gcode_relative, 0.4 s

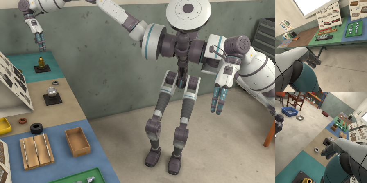R 300 -923 986, 0 1 -100, 60 80 0, 119, tips 21 -14 152, 34 130 154, 9 130 155. L 619 256 1081, 0 0 -100, -100 0 0, 119, tips 21 14 152, 30 -130 154, 6 -130 154. Base. Camera 1646 207 1675, -82 -25 -52, -34 94 8

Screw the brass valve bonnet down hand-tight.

M2
